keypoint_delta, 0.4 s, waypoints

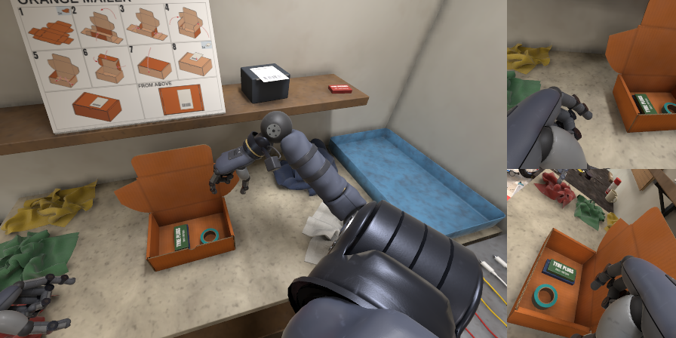R -68 451 413, -9 100 -2, -99 -9 -8, 42, tips 15 8 124, 15 86 125, 6 44 74, -10 40 66, -22 39 60. L -381 494 151, 62 72 31, 44 0 -90, 47, tips 15 -4 125, 16 -88 126, 6 -44 74, -10 -41 66, -22 -39 60. Base. Head -48 42. Camera 1466, 0 67 74, 100 0 0

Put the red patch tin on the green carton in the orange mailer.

R623405563485504492485493549t500500500i500500500m500500499r500500500l500500500 L500500500501500496497500504t500500500i500500500m500500500r500500499l500500500 B500500500
